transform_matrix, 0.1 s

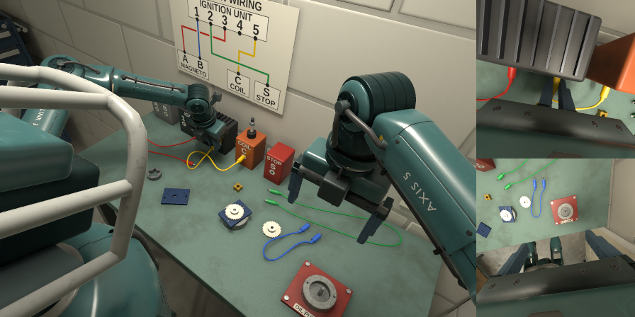R 359 -210 286, 0 0 -100, 0 -100 0, 110. L 566 212 52, 28 0 -96, 1 -100 0, 11. Base. Camera 56 -249 665, 58 42 -70, 61 -80 3
right matrix: 1.000 0.000 0.002 0.359 0.000 -1.000 0.000 -0.210 0.002 0.000 -1.000 0.286; gripper: 0.110
left matrix: 0.960 0.005 0.280 0.566 0.005 -1.000 0.001 0.212 0.280 0.001 -0.960 0.052; gripper: 0.011
base: 0.000 0.000 0.000

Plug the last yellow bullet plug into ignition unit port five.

right matrix: 1.000 0.000 0.001 0.360 0.000 -1.000 0.000 -0.210 0.001 0.000 -1.000 0.286
left matrix: 0.954 0.006 0.300 0.583 0.007 -1.000 0.001 0.212 0.300 0.001 -0.954 0.054; gripper: 0.000
